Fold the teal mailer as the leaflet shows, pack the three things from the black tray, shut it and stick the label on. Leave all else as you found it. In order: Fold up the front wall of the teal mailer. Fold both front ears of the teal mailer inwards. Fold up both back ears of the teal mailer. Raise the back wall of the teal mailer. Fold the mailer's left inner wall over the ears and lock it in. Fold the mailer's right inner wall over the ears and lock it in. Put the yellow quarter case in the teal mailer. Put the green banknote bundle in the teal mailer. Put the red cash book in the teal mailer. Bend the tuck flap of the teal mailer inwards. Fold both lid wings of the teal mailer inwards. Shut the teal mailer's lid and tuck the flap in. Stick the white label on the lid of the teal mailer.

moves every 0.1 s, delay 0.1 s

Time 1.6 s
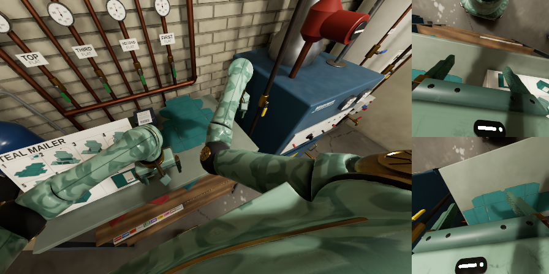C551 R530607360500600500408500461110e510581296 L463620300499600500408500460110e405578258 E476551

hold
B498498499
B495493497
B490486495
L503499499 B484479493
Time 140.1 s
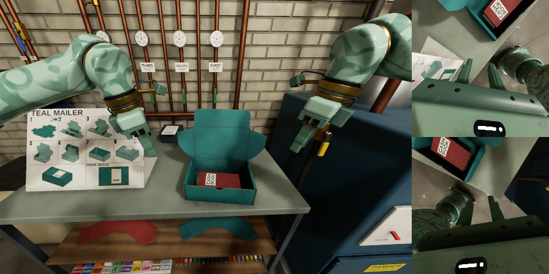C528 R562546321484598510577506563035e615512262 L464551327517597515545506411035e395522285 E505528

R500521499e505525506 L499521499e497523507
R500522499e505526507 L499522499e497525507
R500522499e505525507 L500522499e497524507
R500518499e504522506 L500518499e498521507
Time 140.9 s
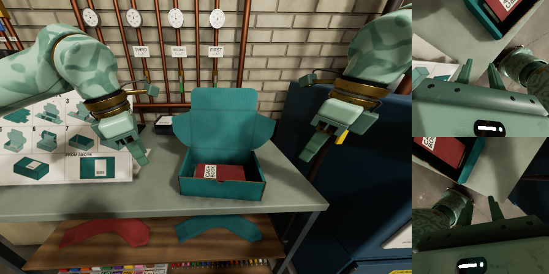C528 R561545310484598510577506563035e618514257 L463550316518597515545506411035e392522280 E505528

R500511498e503519506 L500511499e499517507
R500506498501500500500e502513504 L500506499501500500500e500511504
Re501506502 Le499504501
L500499497
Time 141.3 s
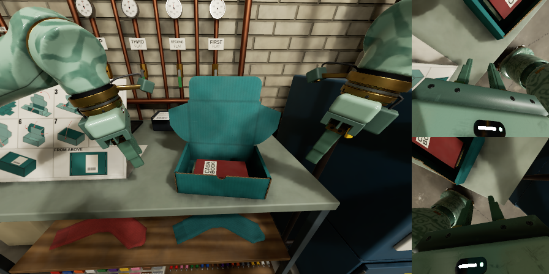C528 R560542306484598511577505563035e619514255 L463547312518597517544507411035e391521279 E505528

hold
hold
hold
R499495513502487503500 L509487515501508490500
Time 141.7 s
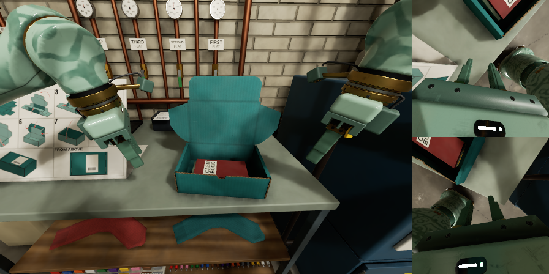C528 R560542306484598511577505563035e619514255 L463547312518597516545507411035e391521279 E505528

R499491527505475506500 L519474530502515479500
R500489535506471507500 L522469535502518475500
R502487536506471507500 L522467534502518475500
R504482537506470507500 L521463532502518476500
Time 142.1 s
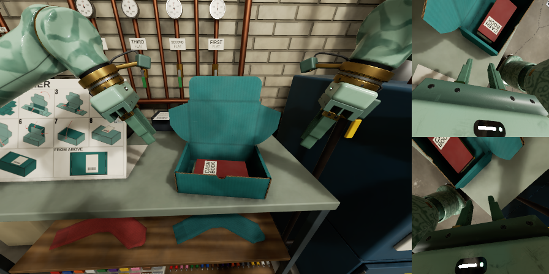C528 R561538318472596509550506586035e616514258 L470536324547588511525499403035e393524281 E505528

R504481539506471506500 L521461531502516477500
R501485542506476505500 L521457529502515478500
R498491540504483504500 L520458528502513480500
R498496525503491502500 L521469532502511484500
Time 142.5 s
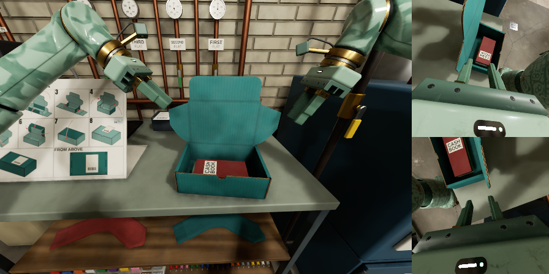C528 R562531338460592502511502599035e598509271 L480516339576565496498497400035e408523290 E505528

L521483534502508489500
R501499500 L515492521501504494500
L506497507
hold
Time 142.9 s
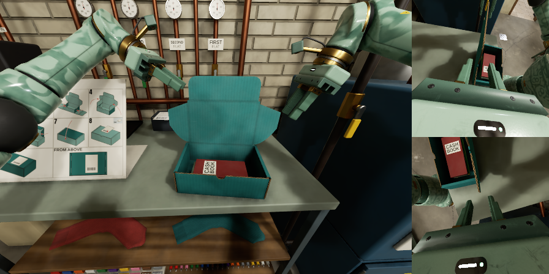C528 R561531340459591503508500600035e595509272 L486512348582557490490498401035e422518294 E505528

hold
hold
Le497497497
Le496493496
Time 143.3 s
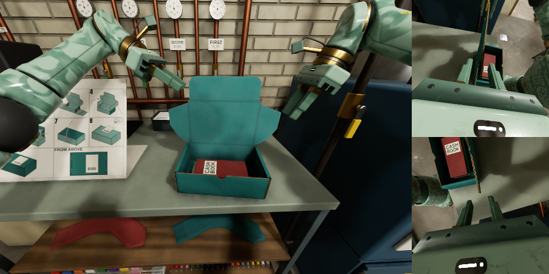C528 R561531340460591503509500600035e595509272 L486512348582557491490498401035e422517294 E505528

Le496488494
Le496486493
Le496486493
Re500502500 Le498489494
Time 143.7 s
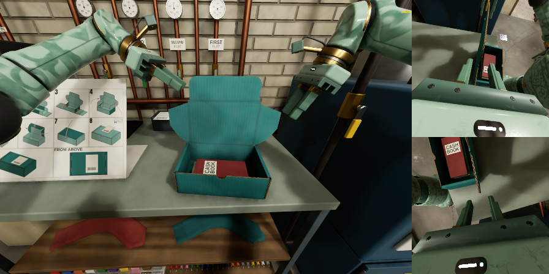C528 R561531340460591503509500600035e595509273 L486512348582557491490498400035e420512291 E505528

Re499501500 Le499485493
Le501480490
Le502484491
Le503489494
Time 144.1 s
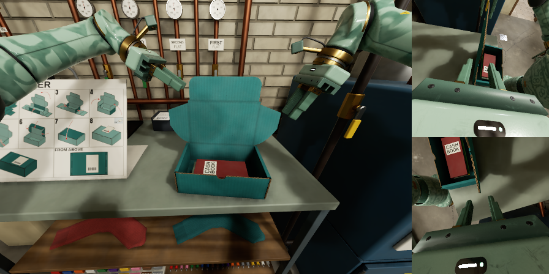C528 R561531340460591503509500600035e595509273 L486512348582557491490499400035e421506289 E505528

hold
Le502495497
hold
hold
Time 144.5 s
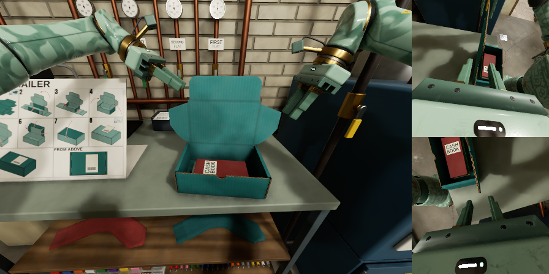C528 R561531340460591503509500600035e595509273 L486512348582557491490498400035e422504287 E505528

hold
R491502500 L510499499
R481505501 L519499498
R478507502499500500500 L523499498
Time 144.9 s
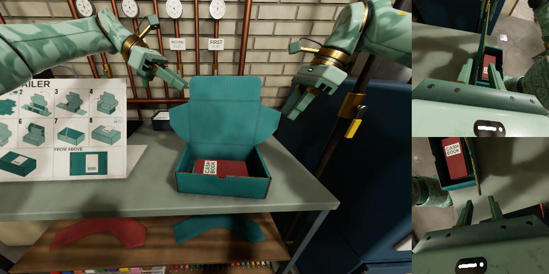C528 R559532340460591503509500600035e595509273 L489512348582557491490499401035e423504287 E505528

R479507502499500500465 L521499498500500499465
R487504501 L513499498
R496500499
hold
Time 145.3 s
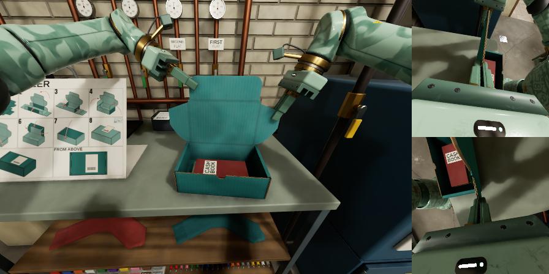C528 R552534341460592502509502600003e592511275 L496512348582556491490498401002e426504288 E505528

L500500499503499500500
L499501496515499499500
L499502491528500498500
L498504489535500498500
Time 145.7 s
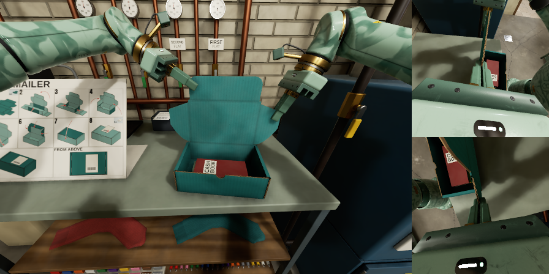C528 R552534341460592502509501600002e592511275 L496512346584555503491520402002e415502284 E505528

L498507489542500497500e449503474
L498509488548500497500e451511475
L498512489549500497500e457520480
L498514491548500497500e467523486
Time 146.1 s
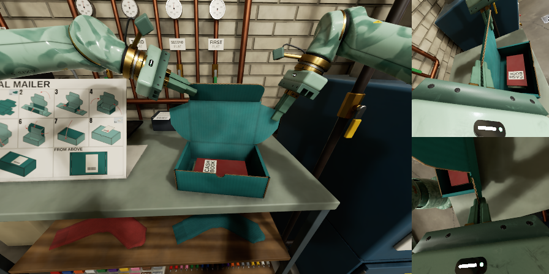C528 R552534341461592503509501600002e592511275 L495515341587535535494577437002e394507274 E505528

L499516493548500497500e475524491
L499516495548501497500
Re501501500 L500516498547501497500e490537507
L500514500542500497500e495541511
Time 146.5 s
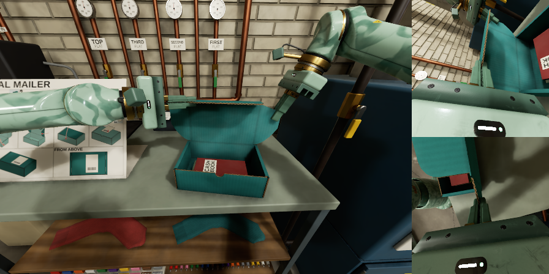C528 R552534341461592503509501600002e592510275 L495520339588502547500600496002e387517272 E505528

L500508499524500499500
L500503499
hold
L501501499501500501500
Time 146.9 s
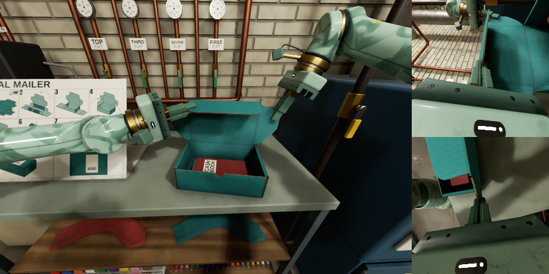C528 R552534341461592503509501600002e592511275 L495523339588486546503597525002e385528275 E505528

hold
L501498499494500501500
L501493499475500503500
L501487500458500505500
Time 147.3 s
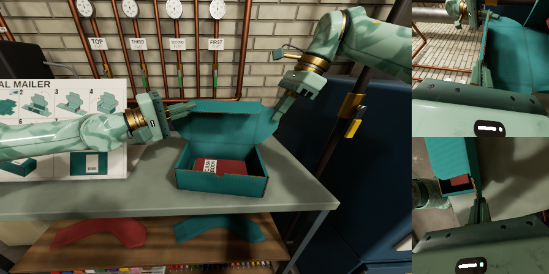C528 R552534341461592502509501600002e592510275 L495522339588495547501600509002e386523274 E505528

L501486502451499506500
L501487503455499504533
L501493502474499502500
hold
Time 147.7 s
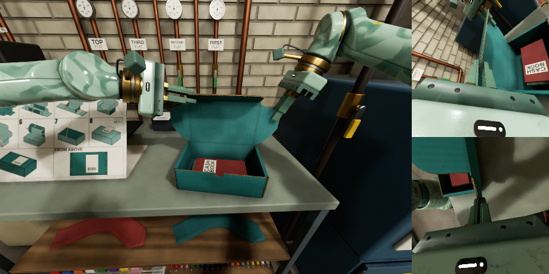C528 R552534341460591502509501600002e592511275 L495517340587528540494588452036e391509272 E505528

L499498499
L493498499499500500500
L474497503492500500500
L459496506485498503500
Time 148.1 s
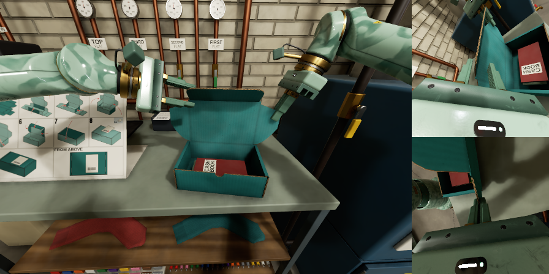C528 R552534341460591502509501600002e592511275 L490516340587530539494585447035e389511271 E505528

L460499507479495512500
L470502507474492520500e519476502
L476506508471489524500e531477513
L479511509471488525500e541477518
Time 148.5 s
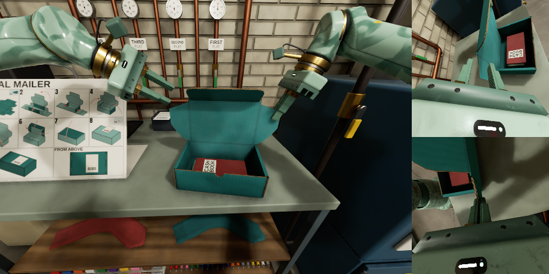C528 R552534341460591502509501600002e592511275 L476518344571563531484557419035e395504272 E505528

L483513509472489525500e551478521
L488517509472490524500e560484524
L492525510473490523500e567494528
L494528509475490521500e570506530
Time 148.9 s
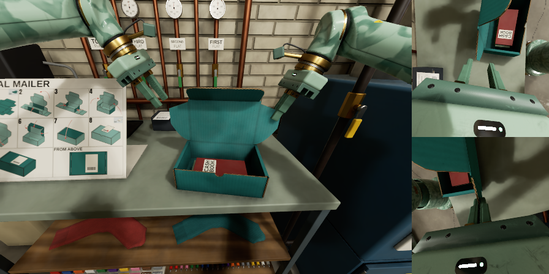C528 R552534341460591502509501600002e592511275 L470526348541591506486513402035e419497282 E505528

L498517505485494513500e547510519
L501505501
L499500499500500502500
hold
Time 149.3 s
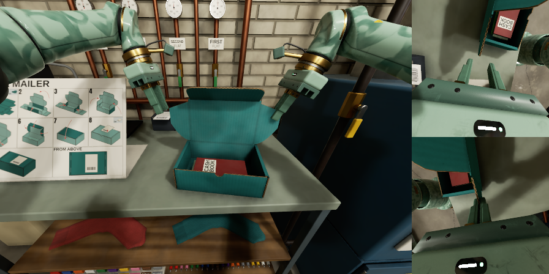C528 R552534341460591502509501600002e592510275 L469530350531595496490498400035e431500287 E505528

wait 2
R500499499 L500499499
hold
R500498499
hold
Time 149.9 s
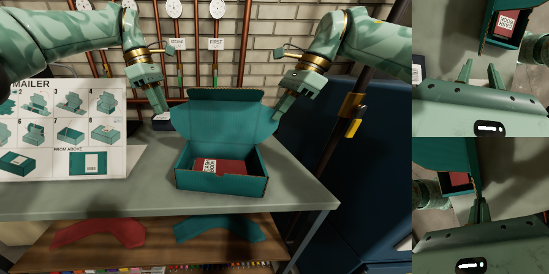C528 R552534341460591502509501600002e592511275 L469530350530595496490498400035e431500287 E505528

hold
hold
L506500502500500498500
L513503505500501496500
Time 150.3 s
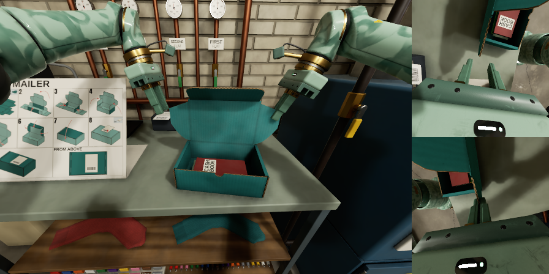C528 R552534341460592502509501600002e592510275 L470530350531595496490499400035e432500287 E505528

L520506502500502494500
L524506498501503492465
L515503497501502494500
hold
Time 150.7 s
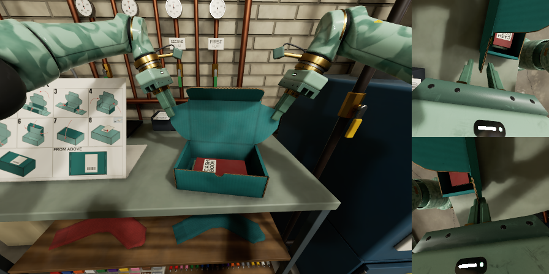C528 R552534341460591502509501600002e592510275 L478533351539592495487500401003e432503289 E505528

hold
R500499498501503500500 L500498498500497500500
R498498493501517500500 L500498494500484500500
R497496487502532500500 L501496488501470500500
